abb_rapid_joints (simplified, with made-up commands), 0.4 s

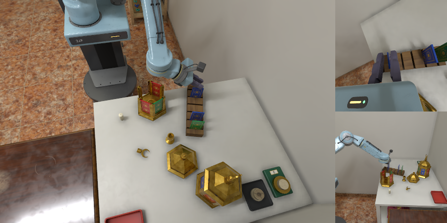R joints -48 61 -39 81 -50 -69 -96, 650 430 139, 26 79 -56, 95 -31 0, 16. Torso joints 514. Camera 1030 180 707, -45 15 -88, 24 97 5
MoveAbsJ [-48.4,60.9,-38.7,80.8,-49.5,-69.1,-96.2], v10, fine, tool0;
g_MoveTo 16.0;
Set_torso [514.2];

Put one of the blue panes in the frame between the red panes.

MoveAbsJ [-47.8,62.0,-37.9,79.6,-49.0,-69.4,-96.6], v30, fine, tool0;
